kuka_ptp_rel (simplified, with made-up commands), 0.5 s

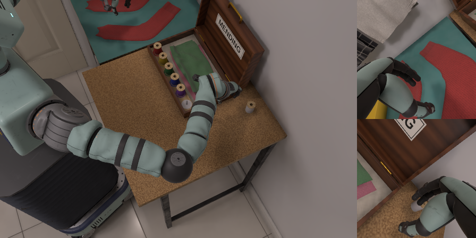R joints 49 76 -46 96 73 -68 71, 567 -405 100, -1 0 -100, 97 -24 -1, 44, tips 12 11 105, 18 67 106, 3 67 105. L joints 62 50 -49 104 69 -95 89, 569 163 122, 1 0 -100, -100 0 -1, 44, tips 13 -11 104, 17 -68 105, 3 -68 105. Torso joints 235. Base. Camera 8 -716 1189, 31 31 -90, 70 -71 0

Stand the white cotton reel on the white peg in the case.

R: PTP_REL {A1 5.76, A2 -9.32, A3 0.24, A4 -26.73, A5 4.38, A6 6.79, A7 -21.68}
R: GRIP(43.6)
L: PTP_REL {A1 -0.03, A2 0.08, A3 0.02, A4 0.16, A5 0.02, A6 -0.06, A7 0.10}
